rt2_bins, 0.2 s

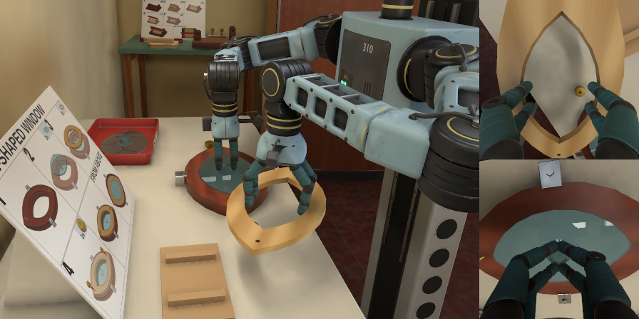R 384 -109 50, -5 -3 -100, 18 98 -4, 0, tips 19 -7 130, 19 4 130, -19 5 130, -19 -7 131. L 352 183 107, 0 0 -100, 86 -51 0, 80, tips 19 50 131, 19 -47 131, -19 -47 131, -19 49 132. Base. Camera 601 845 493, -23 -89 -40, -97 24 3

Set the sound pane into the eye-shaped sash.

0 129 129 128 128 128 128 254 128 128 128 128 128 128 128 128 128 128 128 128 128 128 128 128 128 128 0 128 128 128 128 128 128 128 128 128 128 128 128 128 128 128
